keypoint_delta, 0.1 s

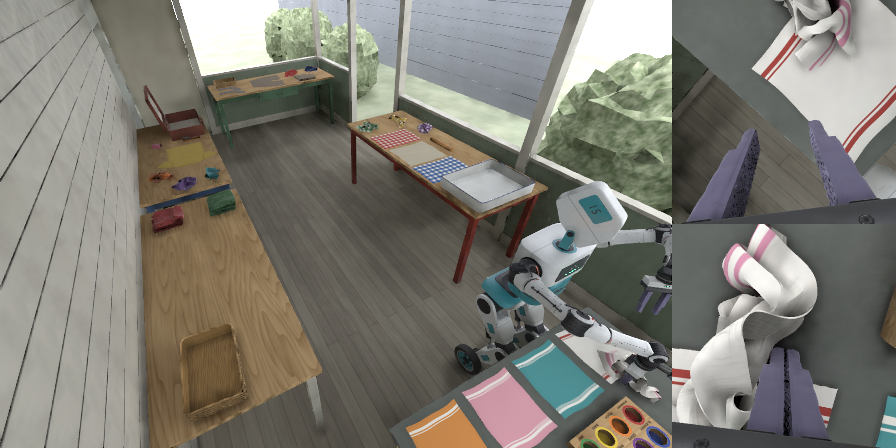R 1192 1492 657, 8 100 4, -88 9 -48, 2. L 1332 1287 874, -5 98 -20, -97 0 23, 50. Base. Camera 1506, -3 64 77, 100 5 0

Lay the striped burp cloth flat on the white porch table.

R501502501497500498505500502 L500500500 B500500500
